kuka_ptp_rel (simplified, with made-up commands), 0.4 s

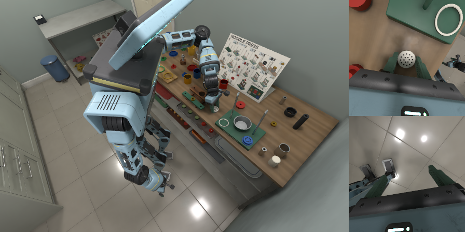R joints 19 23 -72 41 24 -21 52, 118 -300 393, 0 0 -100, -2 -100 0, 110. L joints 104 34 -110 112 -114 61 52, 448 106 880, 21 -14 -97, -55 -83 0, 46. Torso joints 474. Base. Camera 343 -585 1716, -14 58 -80, 99 14 -8

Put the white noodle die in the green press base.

R: PTP_REL {A1 -0.02, A2 0.20, A3 0.14, A4 0.45, A5 -0.27, A6 -0.23, A7 0.19}
L: PTP_REL {A1 5.67, A2 1.11, A3 1.52, A4 2.83, A5 5.88, A6 2.59, A7 -0.79}
L: GRIP(43.1)
